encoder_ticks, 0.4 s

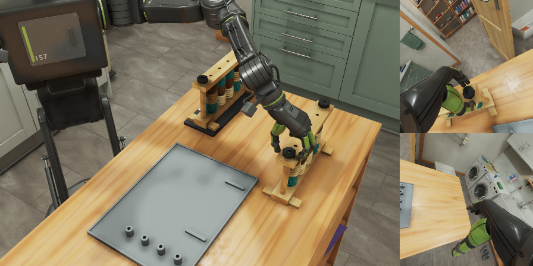R joints 91 33 -55 87 -121 100 -138, 580 -179 341, 0 0 -100, 100 0 0, 96, tips 15 -12 123, 21 106 124, 4 106 125, -13 107 122, -28 104 102. L joints 105 50 -115 61 71 -64 64, 633 491 180, 1 0 -100, -70 -72 -1, 43, tips 15 -17 124, 23 -76 125, 7 -76 126, -10 -40 63, -21 -38 57. Torso joints 454. Base. Camera 1302 27 938, -71 24 -66, 34 94 -2
3084,2422,1419,3037,674,3186,479,96,15,-12,123,21,106,124,4,106,125,-13,107,122,-28,104,102,3248,2615,744,2748,2861,1320,2780,43,15,-17,124,23,-76,125,7,-76,126,-10,-40,63,-21,-38,57,454,0,0,2048

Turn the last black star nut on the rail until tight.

3084,2422,1420,3039,674,3187,480,96,15,-12,123,21,106,124,4,106,125,-13,107,122,-28,104,102,3186,2418,745,2461,2880,1079,3089,43,15,-18,124,23,-75,125,7,-75,126,-10,-40,66,-21,-39,59,454,0,0,2048
